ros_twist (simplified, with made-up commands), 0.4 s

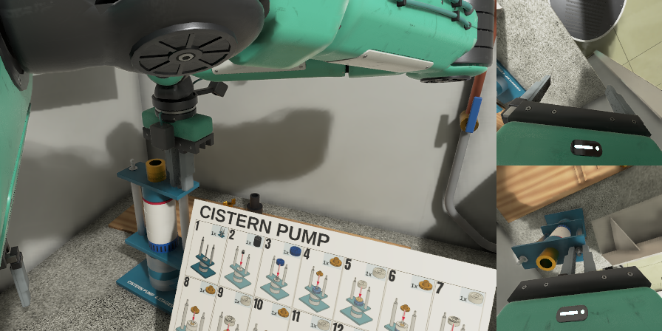R 416 -318 1050, 0 0 -100, -81 -58 0, 15. L 347 3 942, 0 0 -100, 0 100 0, 110. Base. Camera -203 -198 1402, 83 -32 -46, -36 -93 0

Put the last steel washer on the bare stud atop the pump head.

right_twist: {linear: {x: 0.000, y: 0.000, z: 0.003}, angular: {x: 0.00, y: 0.00, z: 0.00}}
right_gripper: {position: 0.028}
left_twist: {linear: {x: 0.000, y: 0.000, z: 0.000}, angular: {x: 0.00, y: 0.00, z: 0.00}}
left_gripper: {position: 0.110}
cmd_vel: {linear: {x: 0.000, y: 0.000}, angular: {z: 0.000}}
